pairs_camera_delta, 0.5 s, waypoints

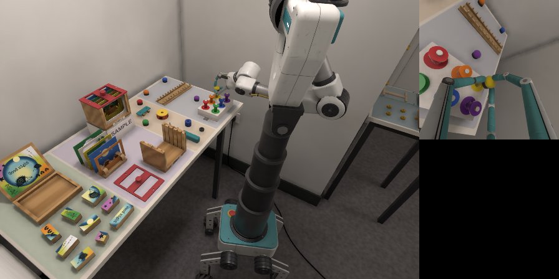R 40 -276 1338, -46 5 89, 53 -78 32, 22, tips 0 -15 197, 15 6 199, -14 16 198. Base. Camera 1595, 4 -74 -68

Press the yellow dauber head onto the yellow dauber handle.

position x=+0 y=+10 z=+9 rotation rx=-0.1 ry=+0.0 rz=+0.0 grip=+2 thumb thumb_x=+0 thumb_y=+24 thumb_z=-9 index index_x=-37 index_y=-19 index_z=-18 middle middle_x=+31 middle_y=-27 middle_z=-16 | base forward=+0 left=+0 turn_left=+0.0
